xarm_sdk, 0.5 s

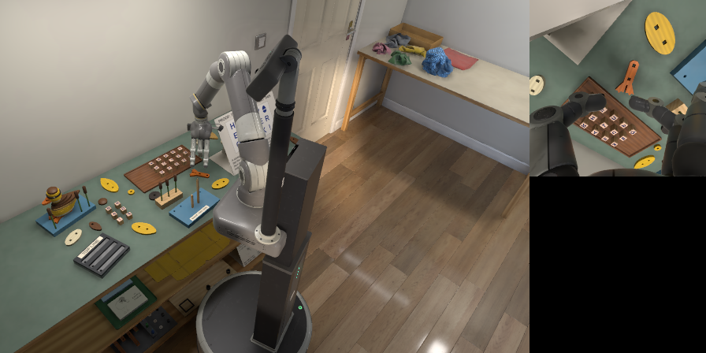R 491 -311 947, -2 2 -100, -43 90 3, 32, tips 0 -29 158, 30 122 159, 0 27 160, -30 125 157. Base. Camera -350 1008 2202, 26 -70 -67, -90 -42 8
arm.set_servo_cartesian([491.2, -311.0, 947.2, 178.4, -0.2, -154.7])
arm.set_gripper_position(181)
arm.move_thumb(0.0, -29.0, 158.1)
arm.move_index(30.3, 122.0, 159.5)
arm.move_middle(0.0, 26.7, 160.2)
arm.move_ring(-30.3, 125.0, 156.6)
base.move(0.0, 0.0, 0.0)

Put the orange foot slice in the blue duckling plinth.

arm.set_servo_cartesian([484.9, -303.4, 878.9, 178.3, -0.2, -154.8])
arm.set_gripper_position(180)
arm.move_thumb(0.0, -28.6, 158.3)
arm.move_index(30.3, 126.1, 155.4)
arm.move_middle(0.0, 26.8, 160.6)
arm.move_ring(-30.3, 124.9, 156.7)
base.move(-0.1, 0.0, 0.0)
